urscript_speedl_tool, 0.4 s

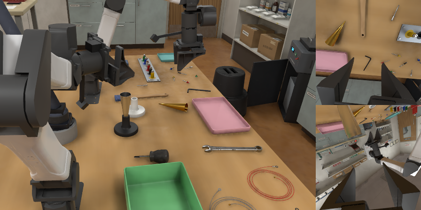R -90 287 737, 68 5 73, -72 -12 68, 75. L 89 376 1033, 7 100 0, -9 1 100, 75. Camera 493, 2 47 88, 100 -4 0

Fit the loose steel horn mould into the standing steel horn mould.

speedl(in_tool([0.014, -0.011, -0.008, 0.03, 0.09, -0.10]), a=5) # right
rq_move(1) # right
speedl(in_tool([0.000, 0.000, 0.000, 0.00, 0.00, 0.00]), a=5) # left
rq_move(0) # left
